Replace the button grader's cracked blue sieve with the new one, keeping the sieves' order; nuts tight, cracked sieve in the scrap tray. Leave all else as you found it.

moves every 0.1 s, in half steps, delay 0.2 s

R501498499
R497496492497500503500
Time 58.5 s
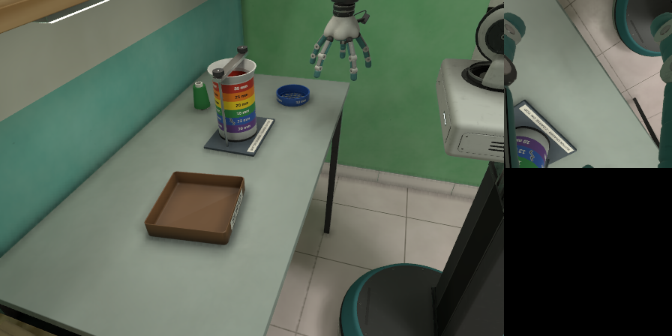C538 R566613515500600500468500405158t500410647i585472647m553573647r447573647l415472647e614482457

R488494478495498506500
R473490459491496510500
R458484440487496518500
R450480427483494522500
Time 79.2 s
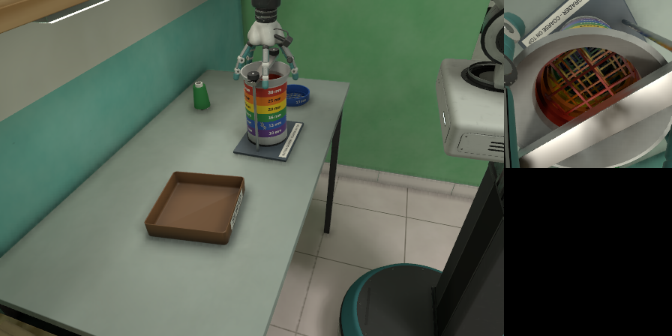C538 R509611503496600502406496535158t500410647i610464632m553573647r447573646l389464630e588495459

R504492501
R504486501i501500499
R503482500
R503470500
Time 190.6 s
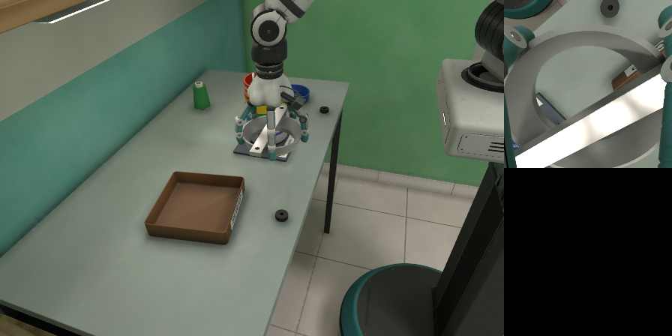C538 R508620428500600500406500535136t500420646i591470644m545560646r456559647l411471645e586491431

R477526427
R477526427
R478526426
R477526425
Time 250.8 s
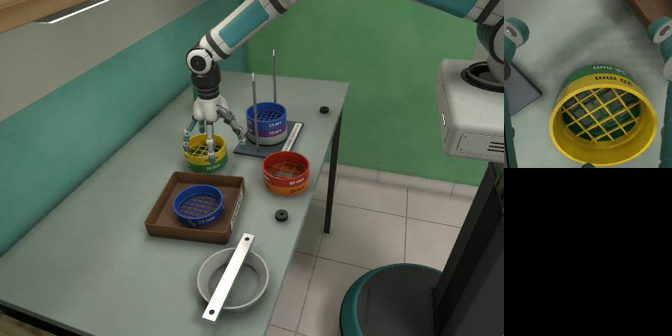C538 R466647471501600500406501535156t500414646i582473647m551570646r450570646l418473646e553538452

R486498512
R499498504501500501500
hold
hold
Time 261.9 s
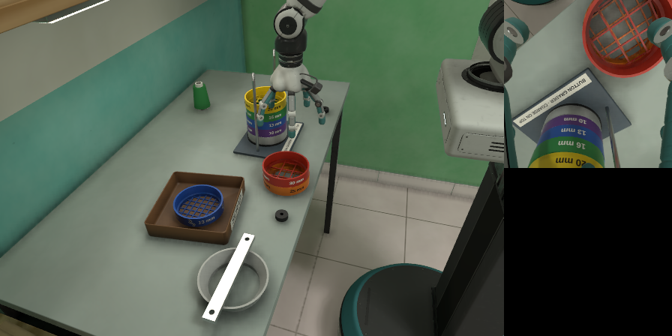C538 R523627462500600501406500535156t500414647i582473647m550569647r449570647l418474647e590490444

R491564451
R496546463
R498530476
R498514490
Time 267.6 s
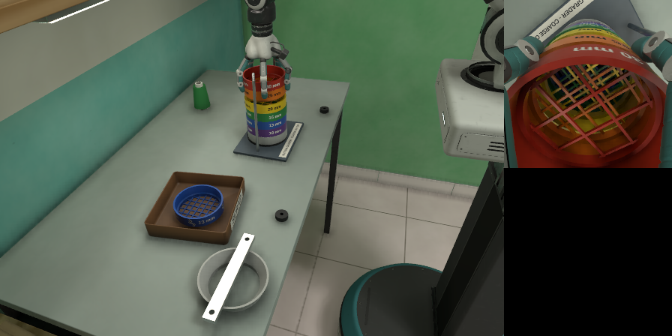C538 R507619504500600500406500535121t500429647i566478647m540555647r460554647l435478647e582500462

R503506500
R503512500
R503514500
R504512501
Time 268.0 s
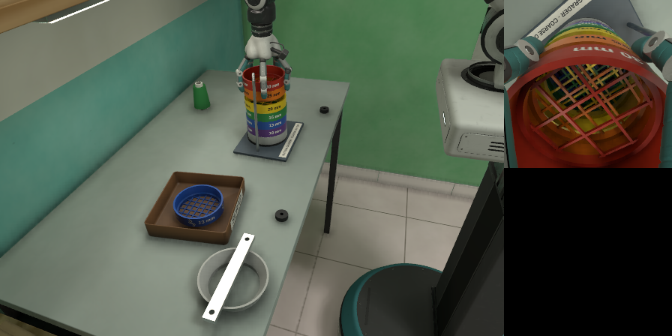C538 R508620504500600500406500535121t500429647i566478647m540555647r460554647l435478647e582501462

R506510500
R507506498
hold
hold
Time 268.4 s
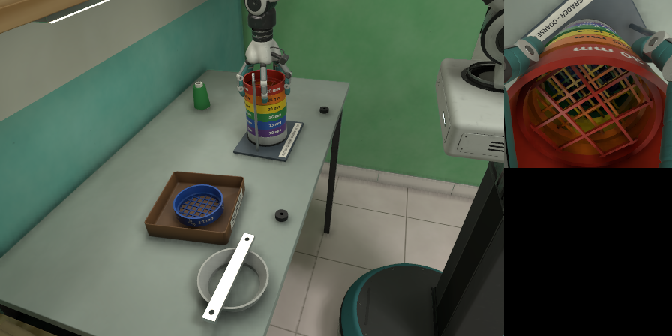C538 R508623504500600500406500535121t500429647i566478647m540555647r460554647l435478647e581502463

hold
Rt500524499i462512495m477470495r523470495l536513495
Rt500517501i475508500m481475498r519476498l523509500
Rt500506503i505499502m493492503r507492503l499501503
Rt500492502i526492496m505507503r495508503l472492496
Rt500483499i540488486m511515500r489516500l462489489
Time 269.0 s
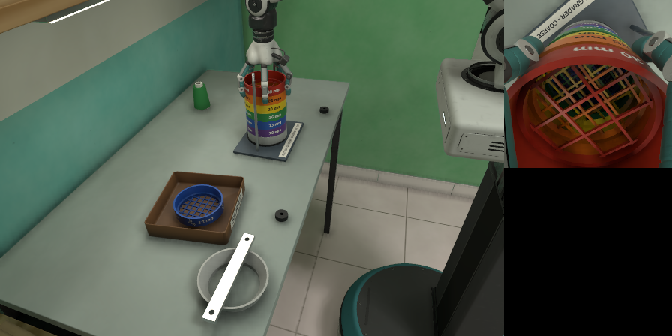C538 R508623504500600500406500535123t500428648i567478647m541555648r460555648l434478648e581502463

Rt500486498i534489485m509513498r490514498l466489486
Rt500491498i518494490m508511497r492511497l477492485
Rt500495499i509497493m504506498
Rt500496499i507498494l492497493
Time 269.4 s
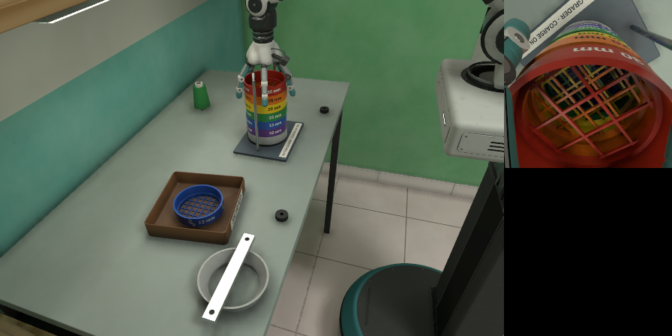C538 R508624503500600500406500535157t500413647i606466635m551569648r450570648l395466636e581502463

R504496501t500499499
R504482501
R503464500
R501444499
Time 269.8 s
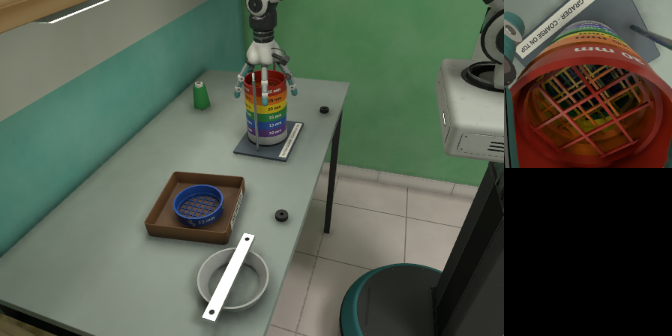C538 R508623504500600500406500535158t500410646i612464629m553572647r447573647l387463629e581501463

R503434497
R501442490
R498458476
R495478452
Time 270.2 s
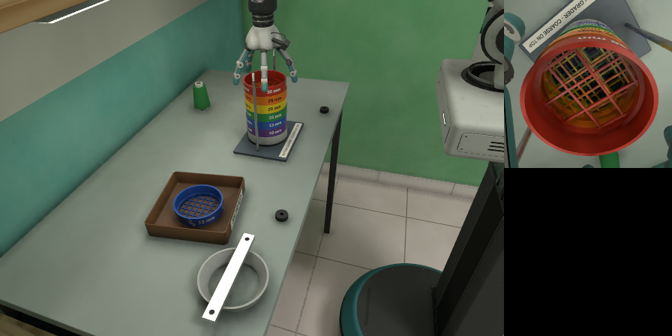C538 R508610503500600500406500535158t500410646i613464629m553572647r447573647l387463629e586496460

R493492431
R491500413
R487502401
R487504399
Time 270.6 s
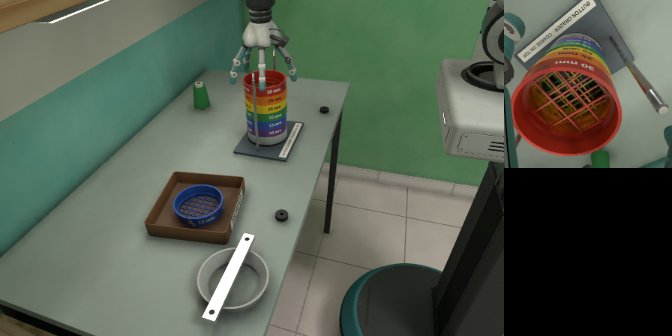C538 R506608491500600500406500535158t500410646i613464629m553573647r447573647l387463629e587494456

R487506399
R487512401
R487520401
R489528403
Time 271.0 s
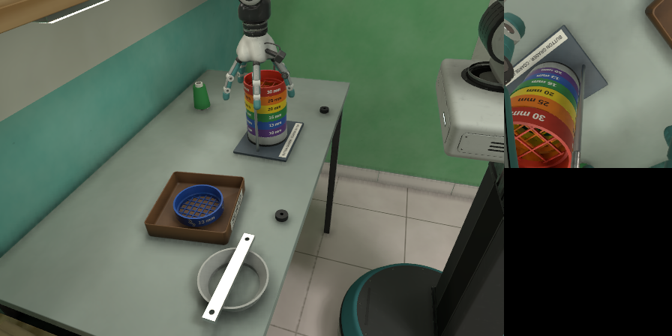C538 R503609469500600501406500535158t500410646i613464629m553573647r447573647l387463629e587492447

R489532406
R489532406
R489534406
R489532406
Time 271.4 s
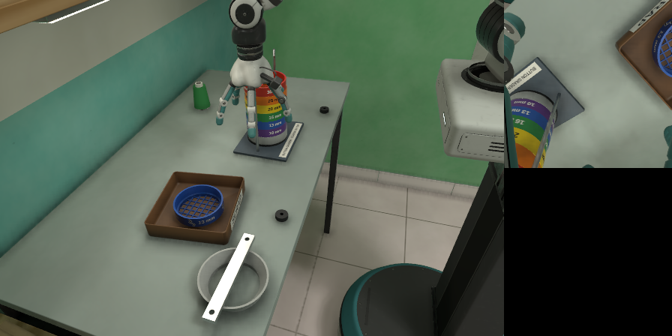C538 R499616447500600501406500535158t500410646i613464629m553573647r447573647l387463629e583494439

R489532406
R489532406
R489534406
R489534406
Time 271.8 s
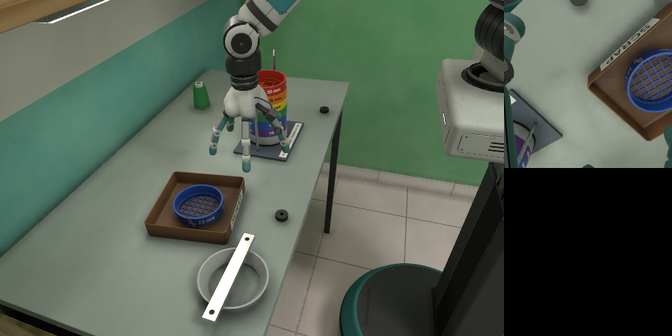C538 R495624423500600501406500535158t500410646i613464629m553573647r447573647l387463629e576499429

R489532406
R489532406
R489532406
R489532406
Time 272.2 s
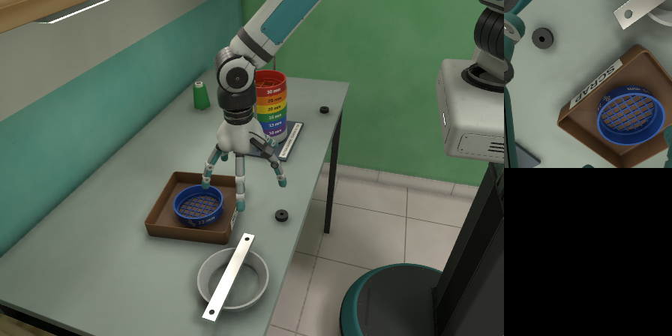C538 R492632402500600501406500535158t500410646i613464629m553573647r447573647l387463629e570506419

R489532406
R489534406
R487532407
R488530413
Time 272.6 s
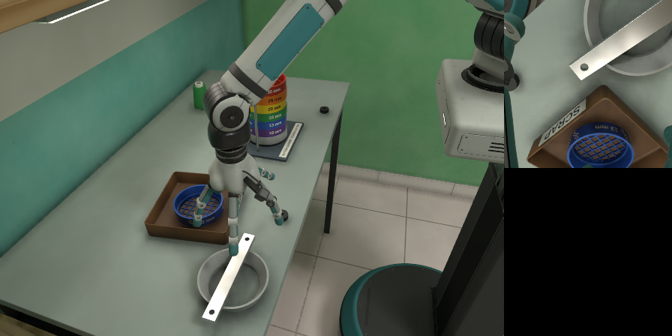C538 R489640381500600501406500535158t500410646i613464629m553573647r447573647l387463629e566516408

R491526421
R495520441
R498512463
R501504484
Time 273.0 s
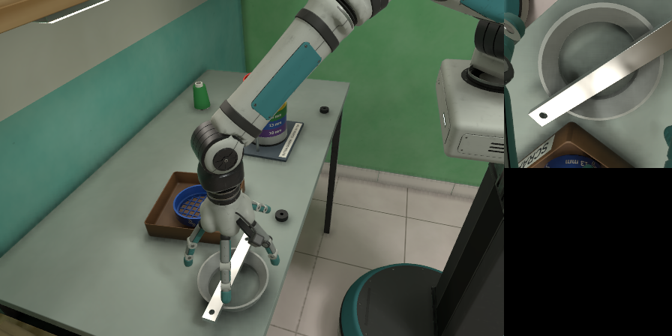C538 R486646364500600501406500535158t500410646i613464629m553573647r447573647l387463629e563526399

hold
hold
hold
hold
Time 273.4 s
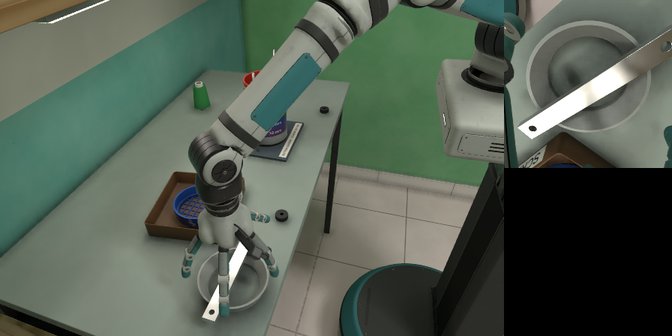C538 R485647362500600500406500535158t500410646i613464629m553573647r447573647l387463629e563527398

R501514501
R501532501
R501548501
R501550501
R501546501
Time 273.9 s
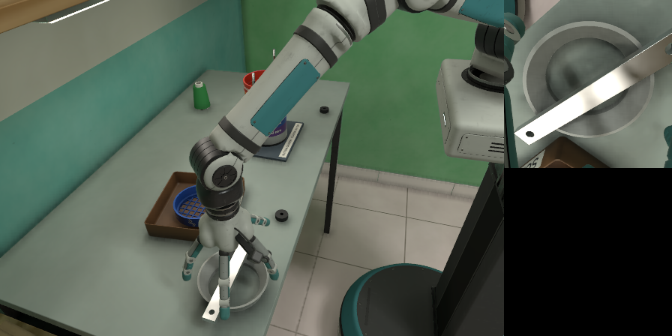C538 R485651362500600500406500535158t500410646i613464629m553573647r447573647l387463629e561530398

R503534503
R503518503
R501502501499502501500
hold
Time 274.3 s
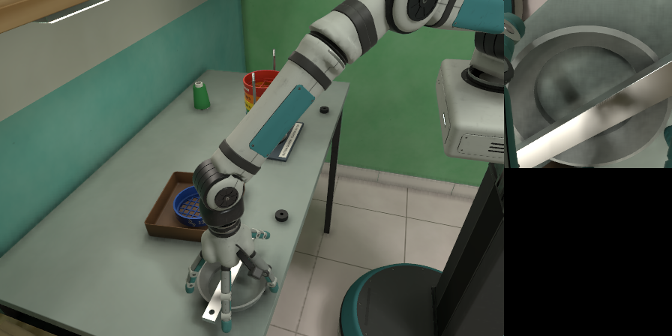C538 R485661362500600500406500535158t500410646i613464629m553573647r447573647l387463629e559537397

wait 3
Rt500505501m498497500r502497500
Rt500508501m496495500r504494500
Rt500511500m494493500r505492500
Rt500510500m494492500r506492500
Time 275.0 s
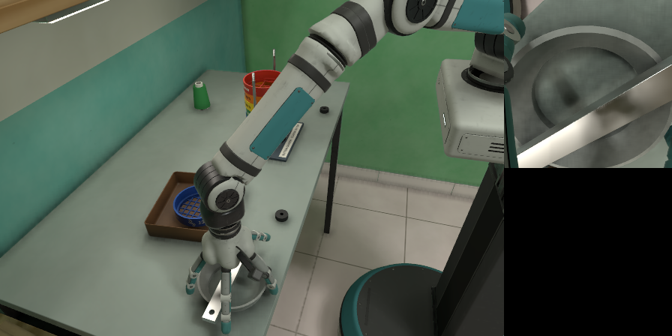C538 R485662362500600500406500535158t500411646i613464629m552572647r448572647l387463629e559537397

Rt500502500m494492499r506492499
Rt500495500m501500500r499501500
Rt500504502i498500502m498497501r502497501l502501502
Rt500515503i494502505m494493503r506493503l506502505
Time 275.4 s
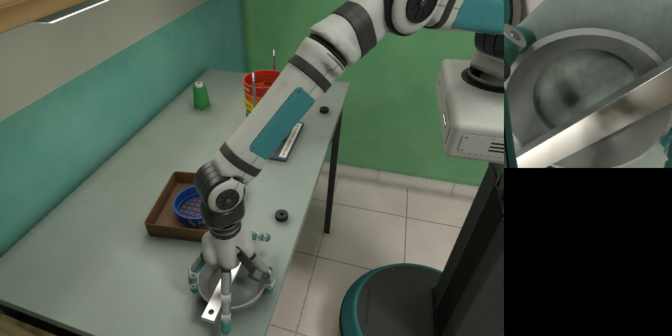C538 R485662362500600500406500535141t500420647i613464629m546563646r454563647l387463629e559537397

Rt500520503m489486503r511486503
Rt500518502i494502505l506502505
Rt500520501i494502505m489484501r511484501l506502505
Ri494502505l506502505
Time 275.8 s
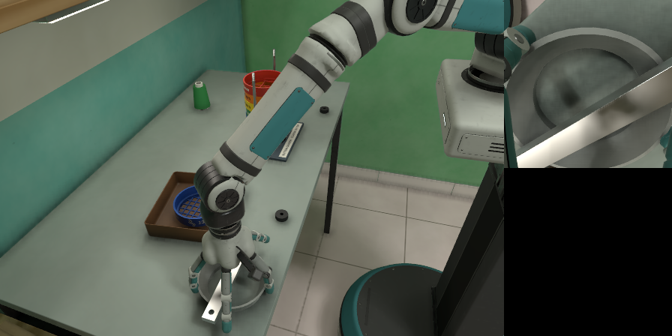C538 R485662362500600500406500535140t500421648i607465634m546563647r454563647l392465633e559537397

Ri494502504l506502504
Ri494502504m489485502r511486502l506502504
Ri493502504l506502504
Ri493502504l507502504
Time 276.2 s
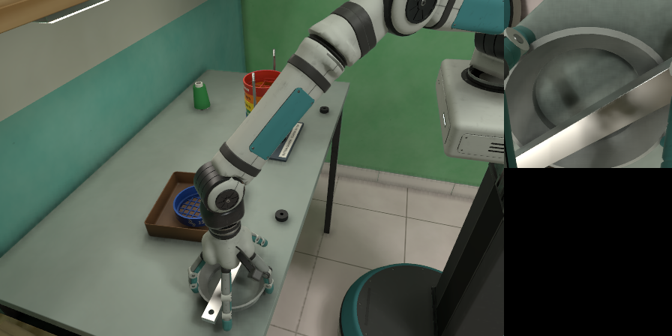C538 R485662362500600500406500535139t500421647i602467638m545562647r455562647l398467638e559537397

Ri494502504r510486502
Ri494502503l504502502
R503494503i496501502l504502502
hold
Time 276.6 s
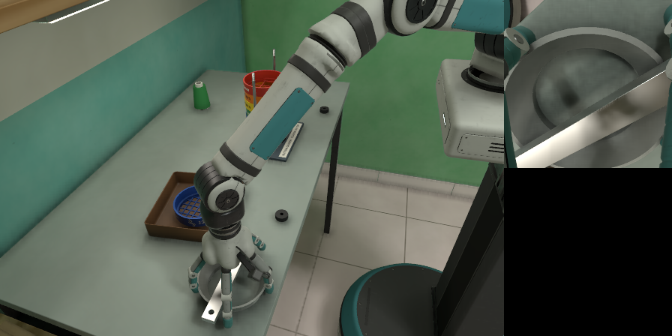C538 R485662362500600500406500535139t500421647i593470644m545562647r455562647l406469643e559537397

hold
hold
R503486500
R504476501
R504470501
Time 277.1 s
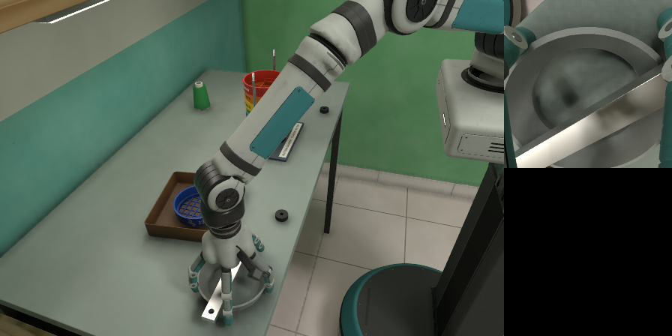C538 R485661362500600500406500535138t500421647i590471645m545562647r455562647l410471645e559536397

R503468503
R501468501
R501468501
R504470501
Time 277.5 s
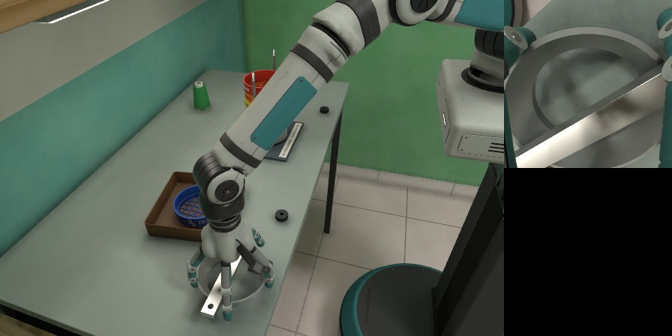C538 R485655362500600500406500535138t500421647i590471645m545562647r455562647l410471645e561532398

R503468503
R505464507
R508460515i499500500r511487502l501500501
R514460535
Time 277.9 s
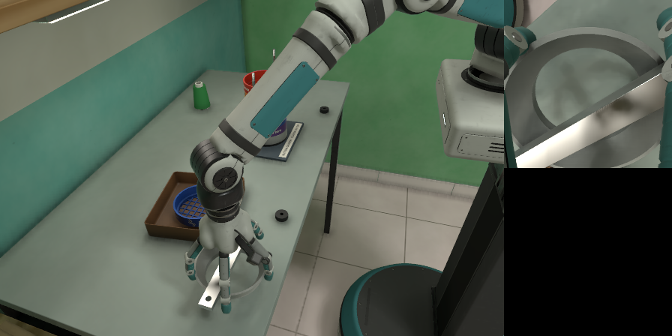C538 R485649362500600500406500535138t500421647i590471645m545562647r455562647l410471645e562528399

R521464554
R524466568
R527466577
R529468578l499500499
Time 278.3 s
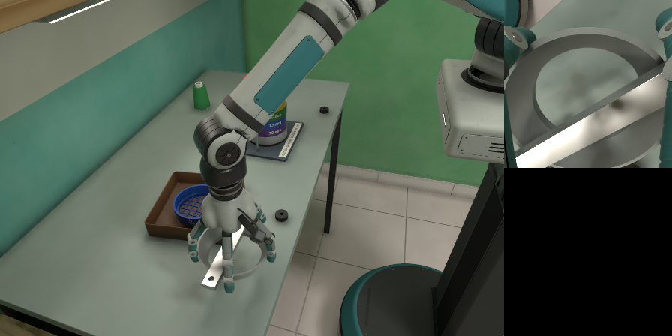C538 R488642371500600500406500535138t500421647i589471645m545562647r455562647l410471645e566518405

R529468578501498499500
R527468577
R527468577l501500500
R529468578
